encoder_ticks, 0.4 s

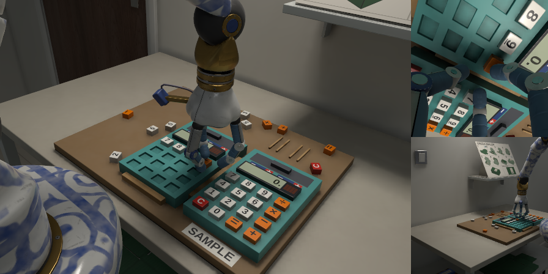R joints -18 27 -25 125 21 32 -23, 426 -24 871, 0 0 -100, 100 0 0, 29, tips 0 -22 147, 19 12 146, -19 11 146. Torso joints 534. Base. Camera 17 -328 1252, 66 51 -55, 64 -77 5
1845,2354,1766,3473,2287,2413,1792,29,0,-22,147,19,12,146,-19,11,146,534,0,0,2048

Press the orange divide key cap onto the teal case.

1851,2361,1772,3473,2290,2407,1788,29,0,-23,147,20,12,146,-20,11,146,534,0,0,2048
